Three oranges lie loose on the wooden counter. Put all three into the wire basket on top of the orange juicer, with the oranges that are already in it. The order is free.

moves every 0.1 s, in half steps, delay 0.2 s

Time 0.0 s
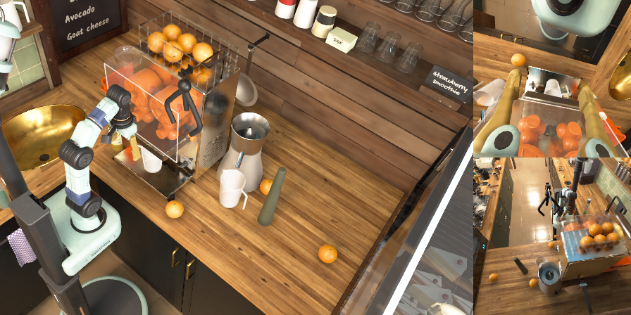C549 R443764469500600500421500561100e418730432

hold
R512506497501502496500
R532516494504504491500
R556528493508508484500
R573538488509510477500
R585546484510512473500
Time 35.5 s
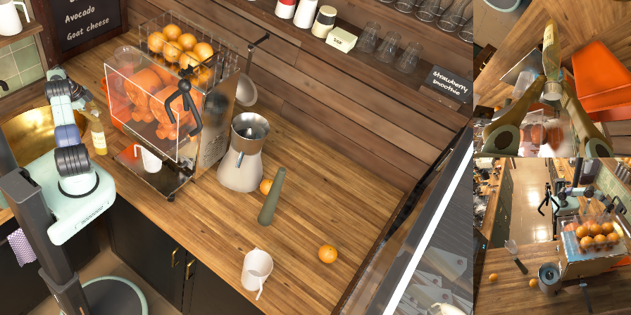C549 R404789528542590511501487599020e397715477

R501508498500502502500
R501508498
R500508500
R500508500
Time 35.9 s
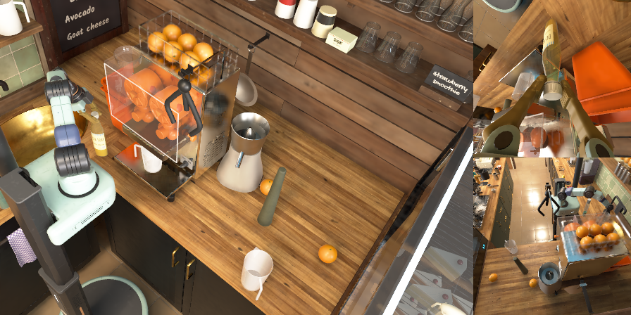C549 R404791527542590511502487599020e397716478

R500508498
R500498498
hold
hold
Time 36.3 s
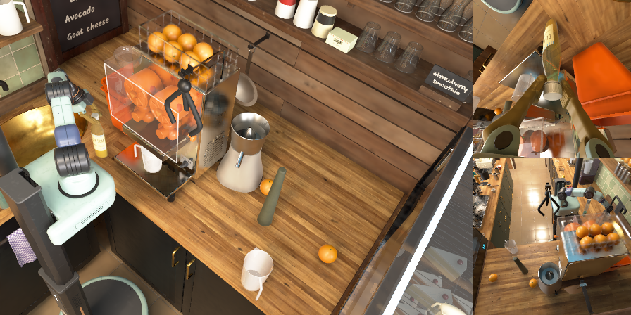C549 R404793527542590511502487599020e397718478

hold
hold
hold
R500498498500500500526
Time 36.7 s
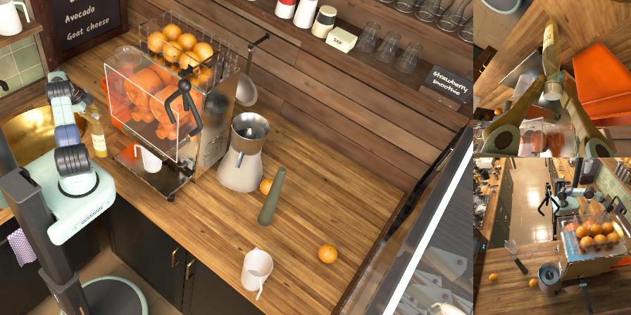C549 R404793528542590511502487599020e397717478

R502500500
hold
hold
hold
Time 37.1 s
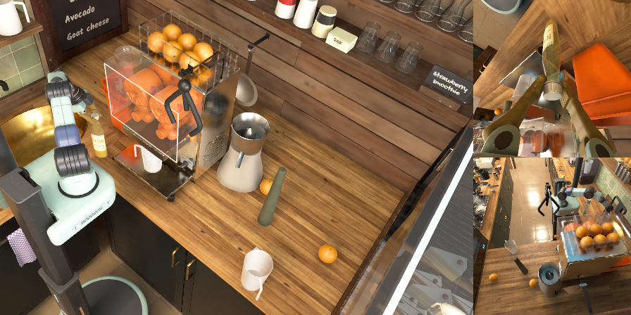C549 R404793527542590511502487599020e397717478

hold
hold
hold
hold
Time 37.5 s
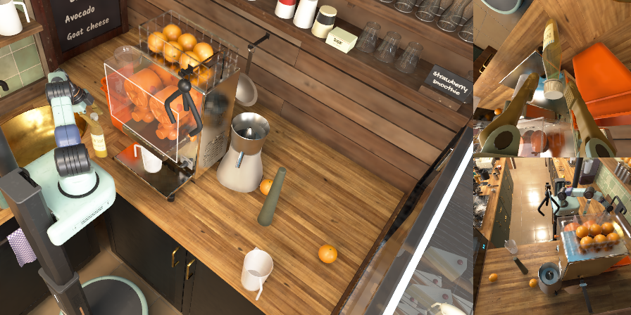C549 R405793527542590511502487599047e397717478

hold
R498498499497502513500
R497494497494506526500
R497492497493508532500
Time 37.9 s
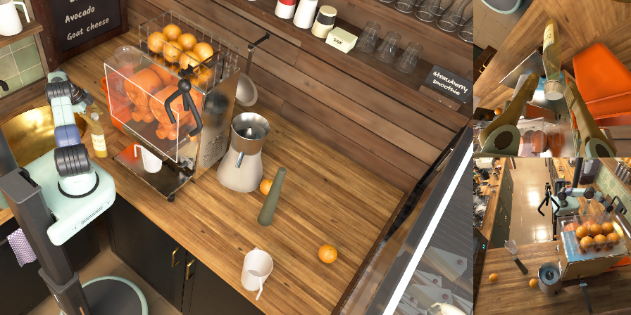C549 R404793527542590511502487599047e397717478

R497494497492506533500
R498494499491506531500
R498494499493506529500
R498494499495504522500
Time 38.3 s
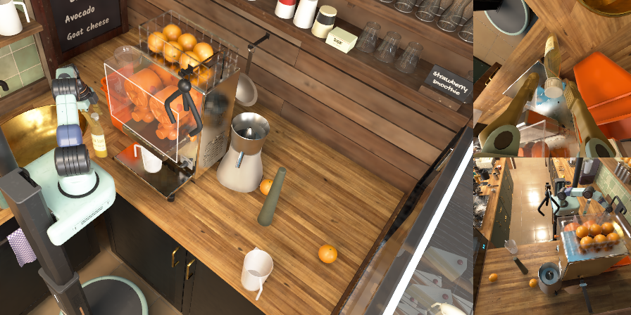C549 R404792527523597505509493599047e403714479

R498496499497504515500
R498498499498502509500
hold
hold
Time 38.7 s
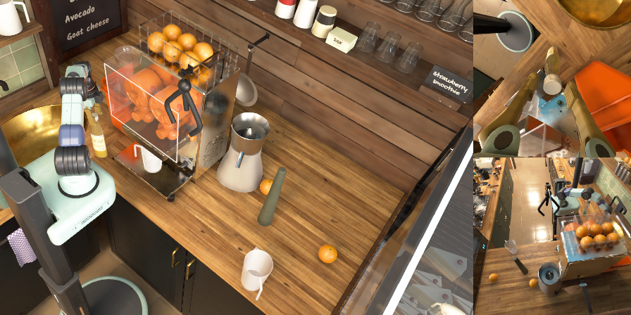C549 R403790527506600500513499599047e408713480

R500500500500500498460
R500500500500500498460
R500500500500500500460
hold
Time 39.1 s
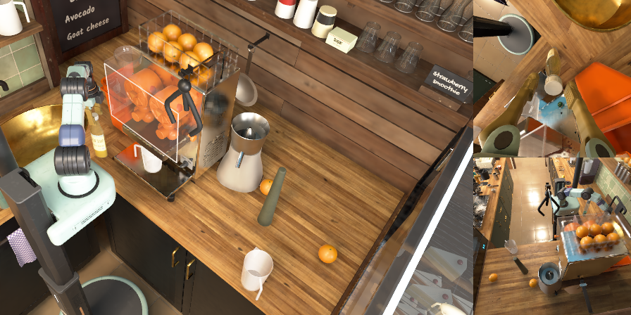C549 R403790526505600499513500599047e408713480

R502500500500500500460
R502500500500500500473
hold
hold
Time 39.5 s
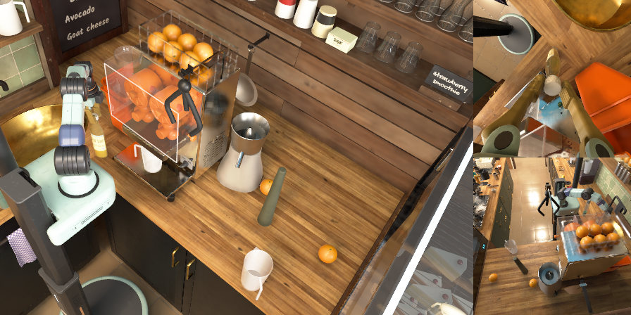C549 R403790527505600499513500599026e408713480

hold
R490492492504508499500
R479482482506516499500
R477470466506522499500
R488462449506528499500
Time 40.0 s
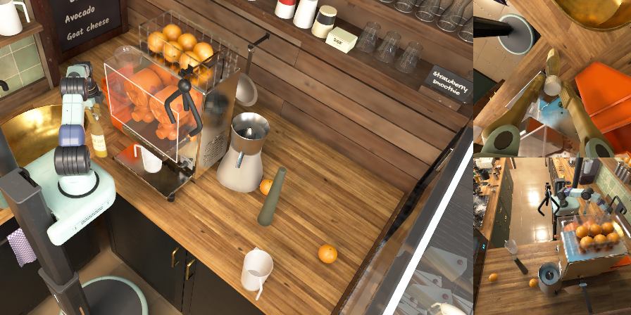C549 R402790526505600500515499599025e407712479

R513462435504530499500
R541468424500530498500
R567474418496528499500
R579480417495524497500
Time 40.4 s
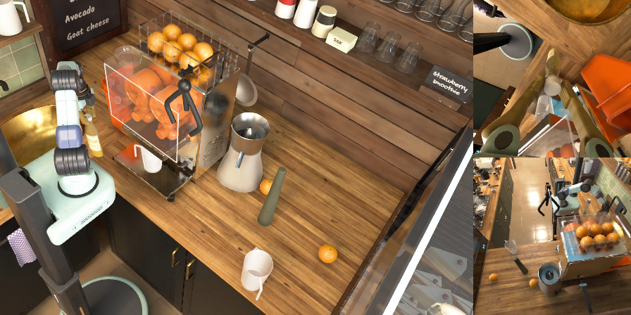C549 R400784517507600504533494594025e406699471

R583484418495522495500
R585486418495522495500
R585488420495522495500
R588488423497522495500
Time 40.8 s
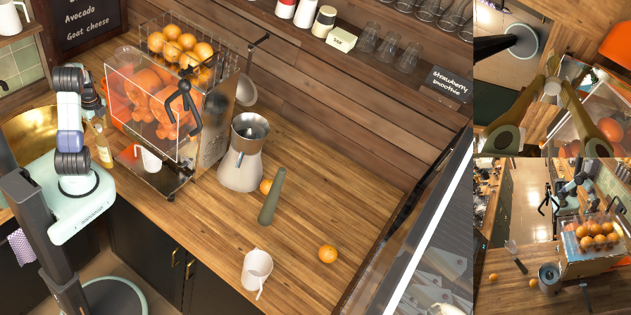C549 R415779500509600501550494587025e413688460

R593488426500522492500
R596488429502522489500
R597486431503522489500
R597486435505522486500
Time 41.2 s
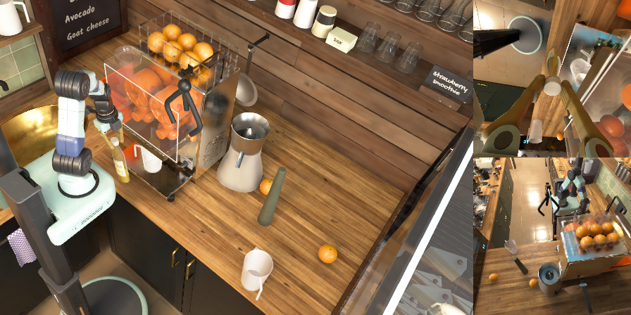C549 R433777484512599499563493577025e420682449

R600484437506522484500
R602484438508522484500
R603484442512522481500
R606482443513522478500
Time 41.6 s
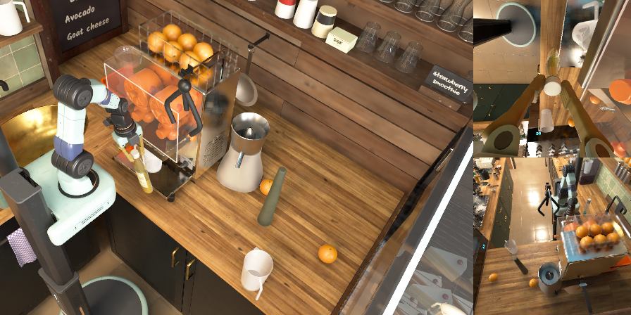C549 R453775471520598502573484566025e423680440

R606478443513520476500
R606476443512520474500
R606474443513520470500
R607470441513518468500
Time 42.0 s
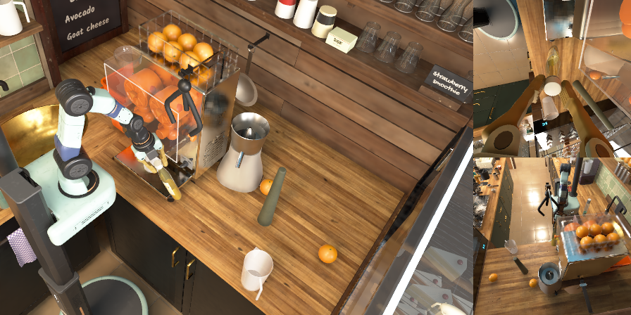C549 R475772459534594508579467552025e425679435

R605468440513516468500
R604464438512516466500
R602460436512516464500
R600456439512514464500
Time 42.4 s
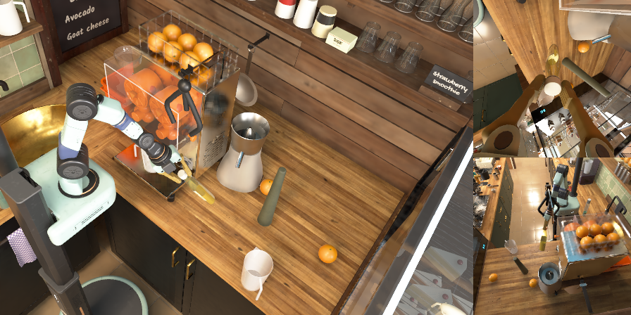C549 R496767448554583512575446537025e431680433

R597452443511512462500
R596450448511510462500
R596444454513508462500
R594442463513504460500
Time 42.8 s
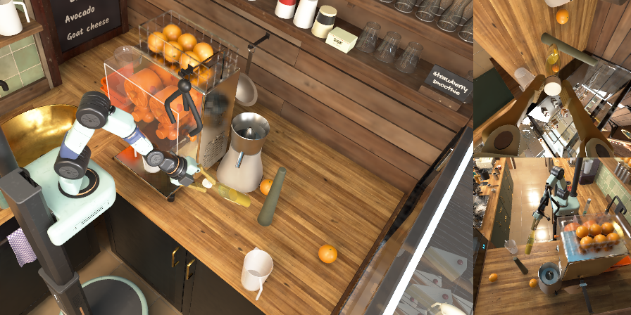C549 R516760437574566514562426524025e438683429

R589438478513498460500
R583440496511492462500
R574446523512486466500
R561458549513480470500
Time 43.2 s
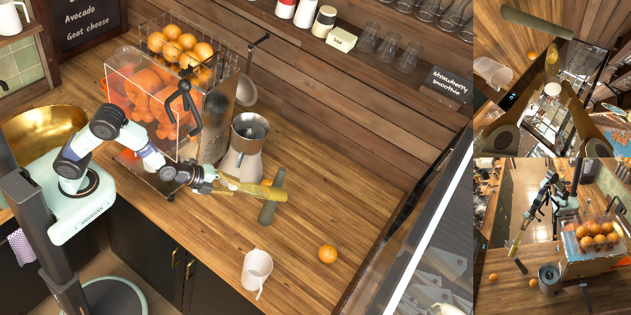C549 R536749430589543518541410515025e447688425

R545476575512472474500
R531494593511468479500
R521514604509466486500
R517534605506466490500
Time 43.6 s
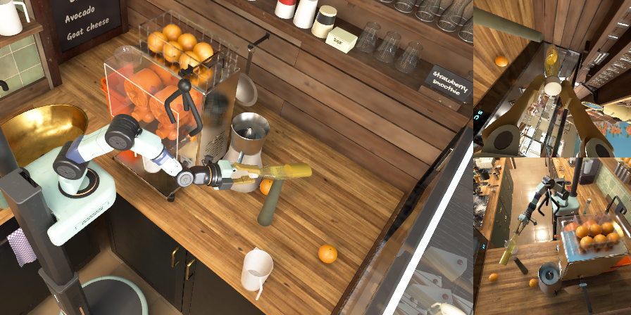C549 R549741439591523534520403510025e456695424

R515556595503470495500
R515574581502476500500
R516588566497484503500
R515596554495488505500
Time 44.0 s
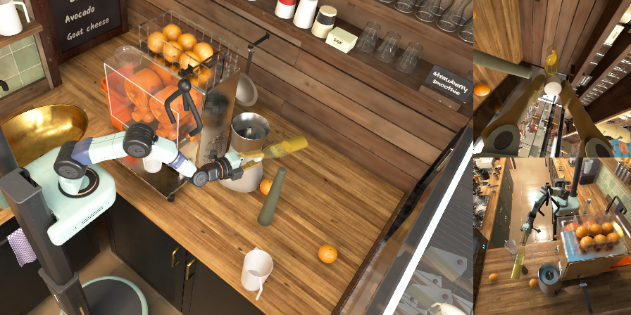C549 R553748461582515555512401509025e465707429

R512592540493492506500
R507582529493496506500
R505566521495500503500
R501548514496500501500
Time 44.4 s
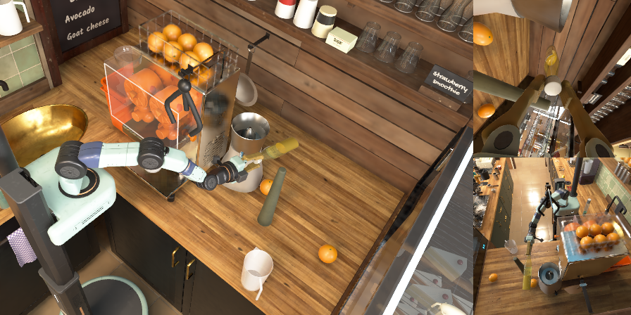C549 R556767473575521563516402514025e471725433

R499524506
R500506500
hold
hold
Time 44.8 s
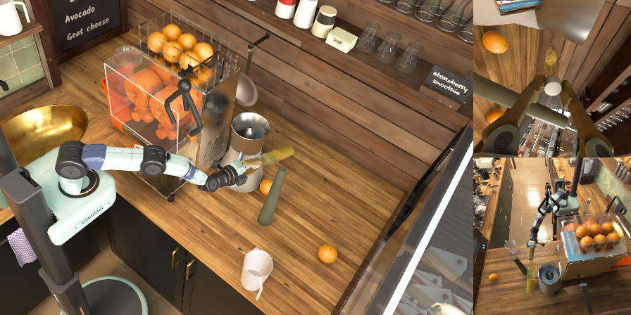C549 R557778477574526562519403518025e471734435

hold
hold
R500496498503500497500
hold
hold
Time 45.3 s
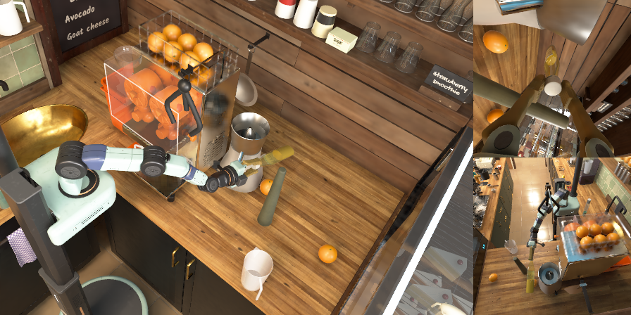C549 R557778477574526562519403518025e471734435

hold
R500500500
R500512500e500514500
R498530500e500530500
R498546500e500546500
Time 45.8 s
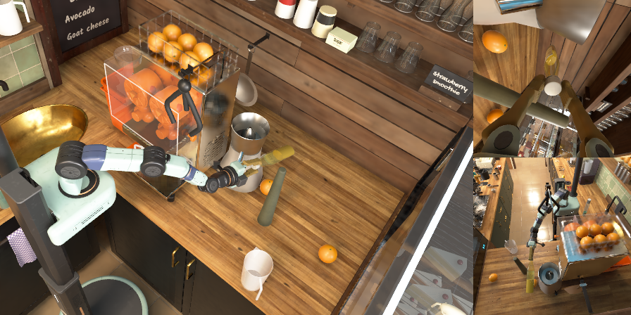C549 R557778477574525562518403517025e471735435

R500552500e500556500
R500552498e500556500
R500548498e500550500
R500544498e500548500
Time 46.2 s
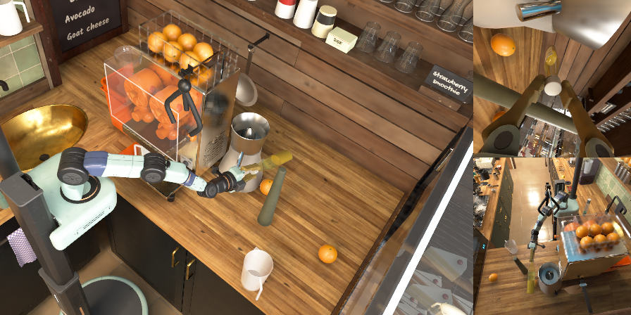C549 R557787477574525562518403517025e471744435

R500540500e500542500
R500528500e500530500
hold
hold
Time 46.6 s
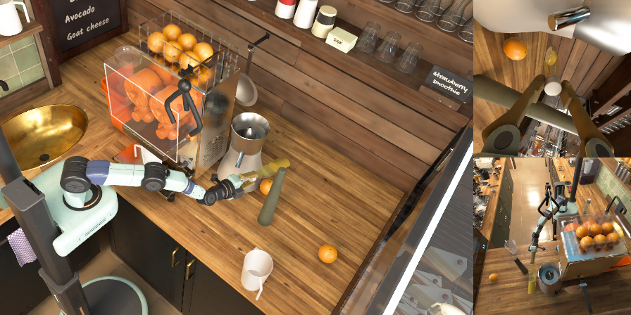C549 R557798477574525562518403517025e471754435

hold
hold
hold
R502514500497502503500
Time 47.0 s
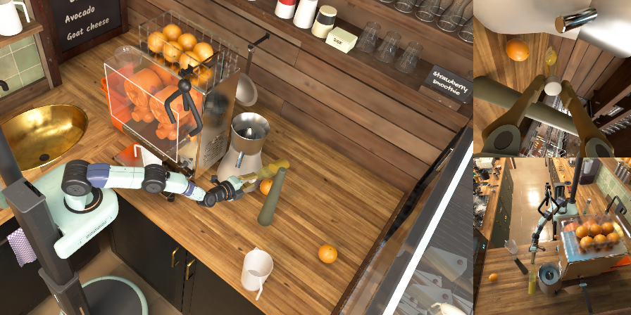C549 R557799477574525562518403517025e471756435

R504530499491502506500
R504538499490502509500
R504536499492502508500
R502534500495502503500
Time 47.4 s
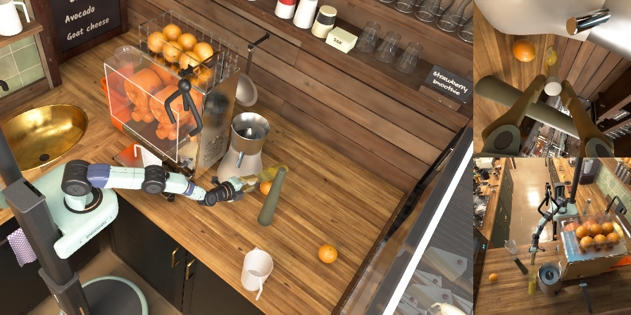C549 R557804477573531560522405522025e471757436

R500532498
R491518490
R482506478
R473496465
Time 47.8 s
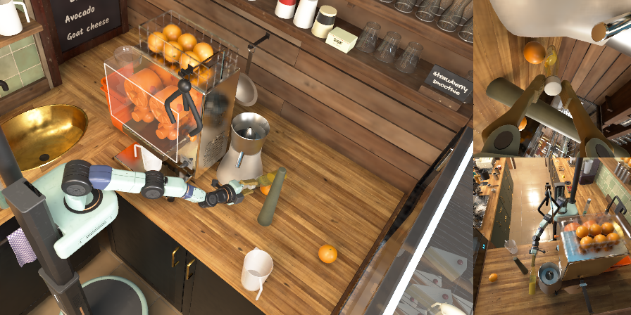C549 R558810476574534559524406524025e470765436

R464490453
R453486443
R448484437
R447482435
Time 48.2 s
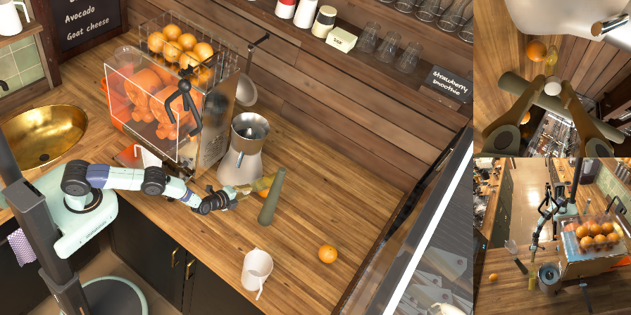C549 R552809468574534558524406524025e471755433

R449482436
R453484441
R459488450
R468492462
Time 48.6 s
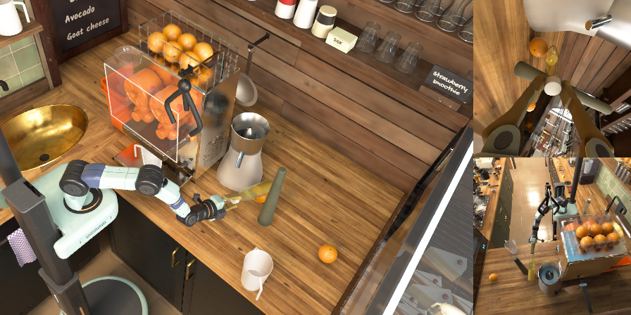C549 R541805455573535558525406525025e470743424

R479492472
R488486486
R497476495
R500466500
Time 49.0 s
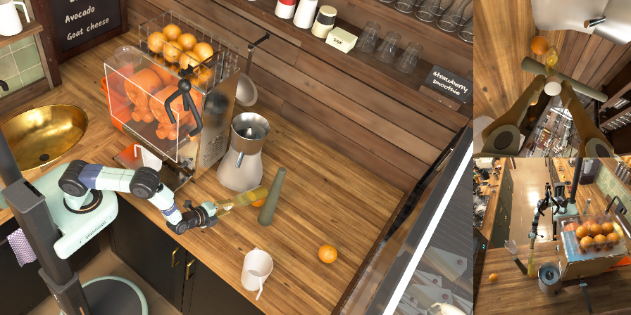C549 R535804447573536558525407525025e468738418

R501462506
R512472526507498496500
R526488549511498493500
R543512559510500491500
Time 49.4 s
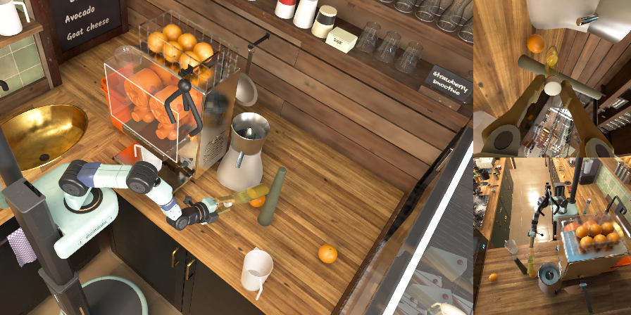C549 R535797448573536558526407526025e466733419

R554528561508504492500
R556536561506504492500
R551536556506506492500
R540532546505506495500
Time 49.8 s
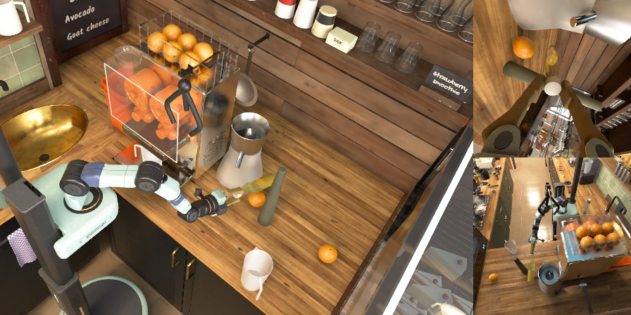C549 R545801460575530559522405520025e469740425

R531530534503506495500
R522532513501508496500
R516532496501508498500
R508518490
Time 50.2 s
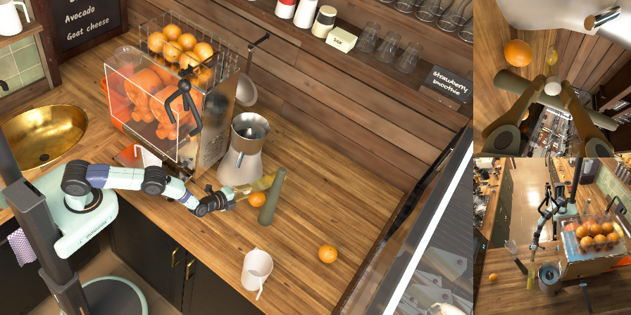C549 R553808469578526556520404518025e471755433

R501504494
hold
hold
hold
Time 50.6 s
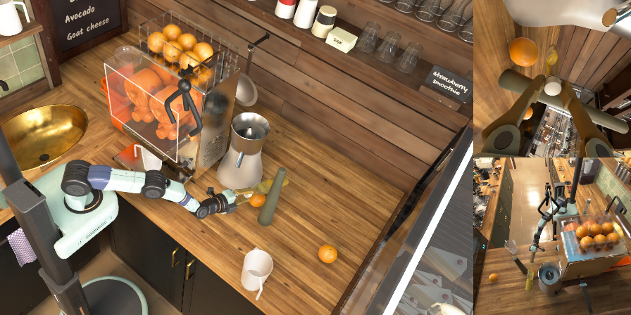C549 R555812468580527554521404517025e471760433

hold
R486506483500500500500
R473514472498502500500
R476522477
